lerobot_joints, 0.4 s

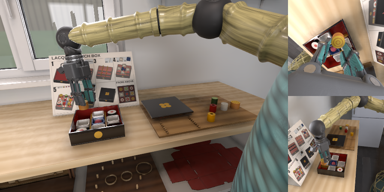R joints 112 -18 76 62 -58 -89 23, 653 406 117, -9 -10 -99, 78 -62 0, 38. Torso joints 526. Base. Camera 29 233 356, 93 -10 -36, -11 -99 -3
{"j1.pos": 111.8, "j2.pos": -18.3, "j3.pos": 75.6, "j4.pos": 61.8, "j5.pos": -58.1, "j6.pos": -89.2, "j7.pos": 23.4, "grip.pos": 34, "t1.pos": 525.6, "forward.pos": 0.0, "left.pos": 0.0, "turn_left.pos": 0.0}

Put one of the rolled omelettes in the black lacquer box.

{"j1.pos": 111.3, "j2.pos": -19.3, "j3.pos": 75.2, "j4.pos": 60.5, "j5.pos": -58.6, "j6.pos": -88.7, "j7.pos": 21.7, "grip.pos": 31, "t1.pos": 525.7, "forward.pos": 0.0, "left.pos": 0.1, "turn_left.pos": 0.0}
